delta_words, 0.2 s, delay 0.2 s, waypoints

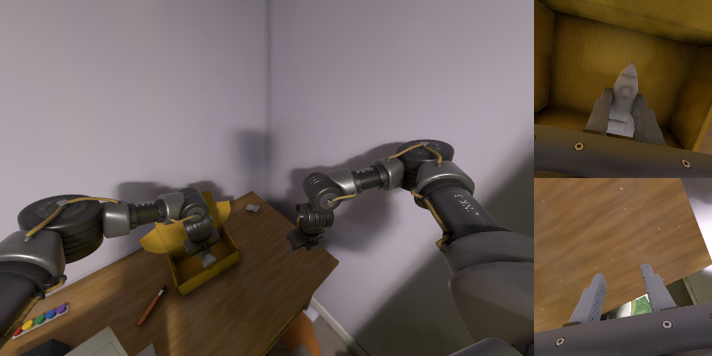R 115 567 374, -9 98 17, 90 1 43, 45. L -235 634 395, -11 98 15, 81 0 58, 26. Base. Camera 1549, 0 58 82, 100 0 0

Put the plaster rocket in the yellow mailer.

R left 1 up 1 near 1 tipaway 0 L left 3 down 54 tipaway 0 close 4 B500500500
